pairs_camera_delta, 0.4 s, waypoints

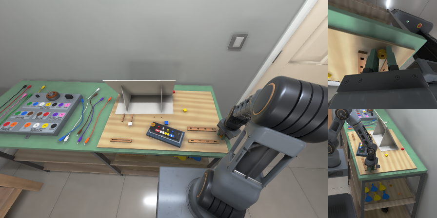R 331 148 685, -1 64 77, 41 70 -58, 22. Base. Head 2 50. Camera 661, 0 -64 -77

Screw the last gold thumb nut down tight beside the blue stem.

position x=-89 y=-17 z=-27 rotation rx=+0.0 ry=-15.7 rz=-19.2 grip=-22 | base forward=+0 left=+0 turn_left=+0.0
